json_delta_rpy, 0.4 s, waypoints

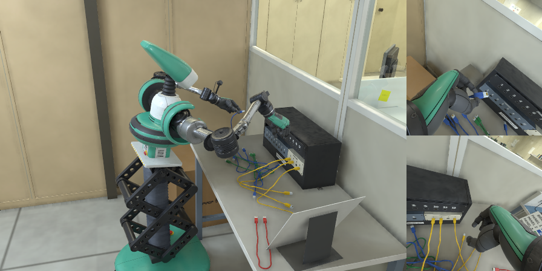R 485 -346 1048, 13 16 -98, 77 -64 0, 14, tips 15 26 124, 15 67 125, 7 44 74, -10 40 66, -21 39 59. L 530 137 998, 48 -72 -50, -75 -63 18, 1, tips 13 -36 123, 16 -58 125, 7 -45 63, -10 -42 56, -22 -42 51. Base. Camera -490 -1685 1776, 36 84 -41, 92 -40 0

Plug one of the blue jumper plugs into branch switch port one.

{"right": {"thumb": {"thumb_x": 0.3, "thumb_y": 0.4, "thumb_z": 0.6}, "index": {"index_x": -0.2, "index_y": 0.1, "index_z": 0.0}, "middle": {"middle_x": -0.1, "middle_y": -0.3, "middle_z": -0.5}, "ring": {"ring_x": 0.0, "ring_y": 0.0, "ring_z": 0.2}, "little": {"little_x": -0.4, "little_y": 0.2, "little_z": -0.6}}, "left": {"position": {"x": 0.5, "y": 1.0, "z": 1.8}, "rotation": {"roll": -0.1, "pitch": -0.1, "yaw": 0.5}, "grip": 0.00, "thumb": {"thumb_x": 4.8, "thumb_y": -19.6, "thumb_z": -7.8}, "index": {"index_x": 3.5, "index_y": 21.1, "index_z": -9.1}, "middle": {"middle_x": 0.0, "middle_y": -0.1, "middle_z": 0.0}, "ring": {"ring_x": -0.2, "ring_y": -0.2, "ring_z": -0.1}, "little": {"little_x": 0.7, "little_y": 0.9, "little_z": 0.4}}}
